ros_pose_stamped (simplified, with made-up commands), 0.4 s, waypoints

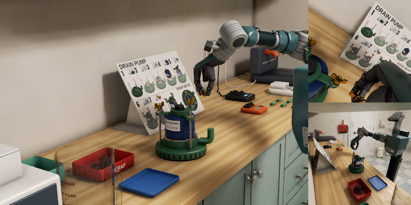R 512 -123 192, 0 0 -100, 99 -11 0, 9, tips 15 33 124, 24 55 126, 6 58 125, -10 42 59, -22 41 54. Camera -275 1090 523, 62 -74 -25, -77 -63 -3
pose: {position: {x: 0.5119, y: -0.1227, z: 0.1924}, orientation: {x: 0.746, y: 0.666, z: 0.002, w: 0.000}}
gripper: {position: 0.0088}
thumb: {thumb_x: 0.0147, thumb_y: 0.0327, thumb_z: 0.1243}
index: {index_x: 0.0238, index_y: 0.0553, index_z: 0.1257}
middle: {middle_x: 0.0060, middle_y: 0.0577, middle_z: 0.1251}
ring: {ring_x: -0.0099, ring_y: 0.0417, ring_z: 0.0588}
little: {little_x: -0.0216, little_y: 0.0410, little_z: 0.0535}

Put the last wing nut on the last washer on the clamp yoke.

pose: {position: {x: 0.4877, y: -0.0280, z: 0.1949}, orientation: {x: 0.720, y: 0.694, z: 0.001, w: -0.001}}
gripper: {position: 0.0000}
thumb: {thumb_x: 0.0151, thumb_y: 0.0379, thumb_z: 0.1231}
index: {index_x: 0.0231, index_y: 0.0522, index_z: 0.1247}
middle: {middle_x: 0.0059, middle_y: 0.0556, middle_z: 0.1241}
ring: {ring_x: -0.0104, ring_y: 0.0413, ring_z: 0.0592}
little: {little_x: -0.0210, little_y: 0.0407, little_z: 0.0536}
